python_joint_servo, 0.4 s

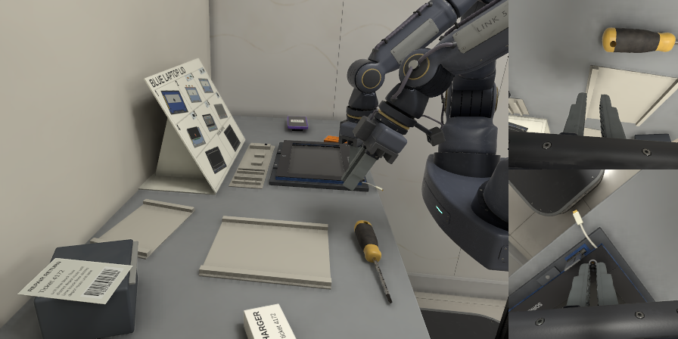R joints -72 49 -50 109 24 49 45, 370 0 46, -1 -1 -100, 54 84 -1, 8. L joints 25 4 32 131 -56 30 51, 408 226 110, 47 3 -88, -7 100 -1, 16. Torso joints 434. Base. Camera 496 910 396, 13 -92 -37, -99 -14 1
right.servo_j([-1.252, 0.862, -0.868, 1.897, 0.420, 0.858, 0.784])
right.gripper.move(0.008)
left.servo_j([0.441, 0.067, 0.565, 2.283, -0.970, 0.527, 0.893])
left.gripper.move(0.016)
torso.move(0.434)
base.move(0.000, 0.000, 0.000)

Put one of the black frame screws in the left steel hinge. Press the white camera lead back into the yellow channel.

right.servo_j([-1.245, 0.870, -0.859, 1.904, 0.427, 0.840, 0.779])
right.gripper.move(0.005)
left.servo_j([0.441, 0.066, 0.565, 2.283, -0.970, 0.527, 0.893])
